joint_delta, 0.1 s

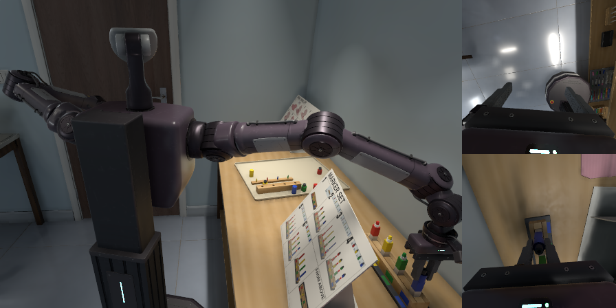R joints 46 117 -109 48 -49 52 28, -53 -808 114, 1 0 -100, -18 98 0, 23. L joints -35 116 18 114 -64 12 128, 404 380 94, 0 0 -100, 0 -100 0, 110. Torso joints 671. Base. Camera -693 -389 706, 90 15 -41, 17 -98 2

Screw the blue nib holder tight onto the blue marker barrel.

R556479506445400472692491 B500500500
